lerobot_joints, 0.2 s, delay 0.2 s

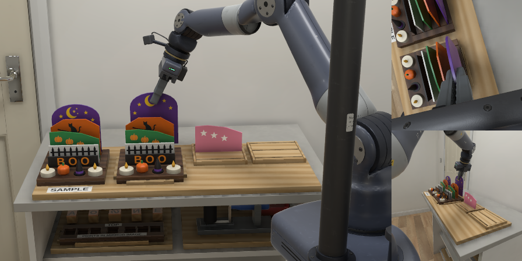R joints -18 50 51 23 64 118, 647 277 187, 14 42 -90, 95 -31 0, 4. Torso joints 512. Camera -976 774 708, 88 -33 -34, -36 -93 -1
{"j1.pos": -18.2, "j2.pos": 50.1, "j3.pos": 51.2, "j4.pos": 23.3, "j5.pos": 64.3, "j6.pos": 118.3, "grip.pos": 3, "t1.pos": 512.4}

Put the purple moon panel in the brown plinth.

{"j1.pos": -19.5, "j2.pos": 51.2, "j3.pos": 51.1, "j4.pos": 23.3, "j5.pos": 62.8, "j6.pos": 119.2, "grip.pos": 0, "t1.pos": 512.5}
